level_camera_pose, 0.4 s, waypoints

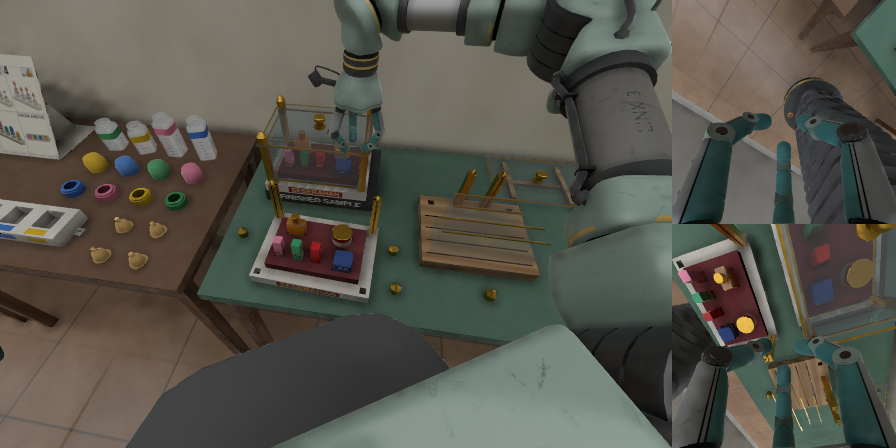R 39 380 519, -2 100 -1, 83 2 56, 31, tips 0 -24 146, 20 12 146, -21 12 146. L -418 362 66, 0 100 0, 46 0 89, 34, tips 0 25 146, 21 -13 147, -22 -13 147. Base. Camera 634, 0 79 62, 100 0 0
R510595380498600499583502556031t500500500i500500500m500500500 L396591266500600500546500589034t500500500i500500500m500500500 B500500500

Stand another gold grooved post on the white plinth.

R554601383500600499582500558031t500501500i499500500
